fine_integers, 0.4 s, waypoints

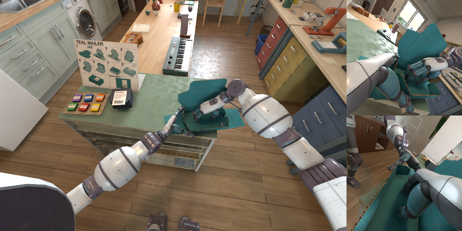R 607 -109 826, -1 6 -100, -22 97 6, 55, tips 21 20 153, 30 95 155, 6 96 155. L 550 -28 836, 22 -92 -32, -97 -23 0, 119, tips 17 8 152, 34 -177 119, 6 -185 131. Base. Head 8 55. Camera 137 10 1505, 57 8 -82, 14 -99 0
60727,-10935,82564,3528,-31151,-913,5536,2119,1975,15344,2987,9521,15454,612,9581,15470,55034,-2766,83639,16450,-12954,11735,11900,1676,821,15220,3361,-17713,11930,625,-18474,13083,0,0,0,1413,9609

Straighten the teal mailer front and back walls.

60633,-10977,81850,3426,-31095,-1106,5559,2234,1961,15347,2984,9502,15451,615,9529,15436,55125,-2773,83580,16422,-12992,11684,11900,2392,1452,15119,3890,-17671,11998,626,-18508,13124,16,-12,-3,1396,9590
